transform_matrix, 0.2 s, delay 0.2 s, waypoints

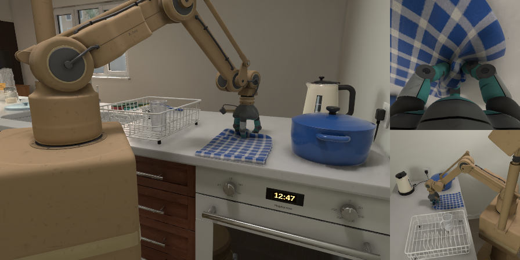R 658 194 882, -4 -4 -100, 69 72 -5, 34, tips 0 -22 119, 22 13 120, -30 17 119. Camera 104 -680 1156, 35 90 -25, 93 -36 0
matrix: -0.724 0.689 -0.040 0.658 0.690 0.723 -0.037 0.194 0.003 -0.054 -0.999 0.882; gripper: 0.034; thumb: 0.000 -0.022 0.119; index: 0.022 0.013 0.120; middle: -0.030 0.017 0.119

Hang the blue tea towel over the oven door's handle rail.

matrix: -0.718 0.695 -0.040 0.658 0.696 0.717 -0.036 0.194 0.004 -0.054 -0.999 0.881; gripper: 0.011; index: 0.013 0.008 0.122; middle: -0.024 0.013 0.120
